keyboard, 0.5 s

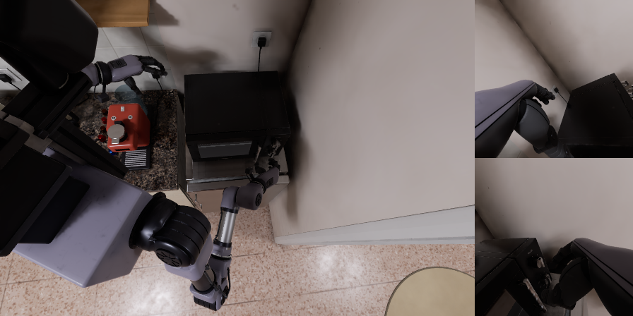R 163 869 323, -12 66 75, 99 0 16, 39, tips 15 20 124, 23 74 125, 5 74 125, -13 74 122, -34 75 109. L -264 637 527, 37 90 24, -73 44 -52, 96, tips 15 12 123, 26 -105 124, 5 -106 125, -16 -106 122, -40 -102 103. Base. Camera 1070, 5 93 37, 100 -6 0

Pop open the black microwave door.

R> a9 f56 w57 e1 x17 thumb 0 7 0 index -1 -8 0 middle 0 -9 0 ring 1 -9 0 little 2 -8 0
